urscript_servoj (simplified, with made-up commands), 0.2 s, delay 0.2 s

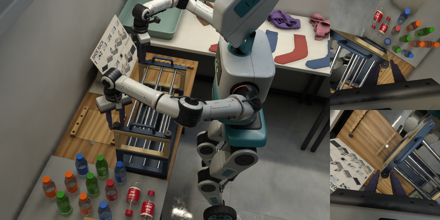R joints 106 32 -89 86 -77 100 -149, 497 -156 1061, 0 0 -100, -41 91 0, 38. L joints 118 34 -115 68 -66 91 149, 563 270 1060, 0 0 -100, 86 50 0, 39. Torso joints 364. Base. Camera 373 1164 2174, 0 -66 -75, -100 -4 4
right: servoj([1.8420, 0.5536, -1.5492, 1.5007, -1.3515, 1.7489, -2.5969])
right: rq_move(179)
left: servoj([2.0580, 0.5886, -2.0150, 1.1783, -1.1451, 1.5860, 2.5996])
left: rq_move(178)
set_torso([0.364])
set_base([0.000, 0.000, 0.0000])

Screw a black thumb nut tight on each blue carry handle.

right: servoj([1.8413, 0.5536, -1.5483, 1.4966, -1.3478, 1.7497, -2.5951])
right: rq_move(249)
left: servoj([2.0568, 0.5899, -2.0152, 1.1805, -1.1461, 1.5841, 2.6006])
left: rq_move(255)
set_base([0.000, 0.000, 0.0001])
